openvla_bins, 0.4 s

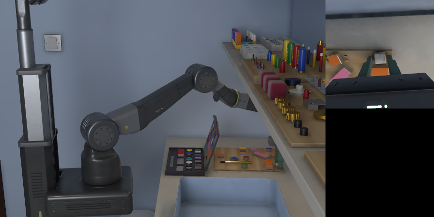R 481 224 1895, 2 97 25, -1 25 -97, 37. Base. Camera 731, -2 -97 -25

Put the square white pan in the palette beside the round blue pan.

128 128 128 128 128 128 0 128 128 128
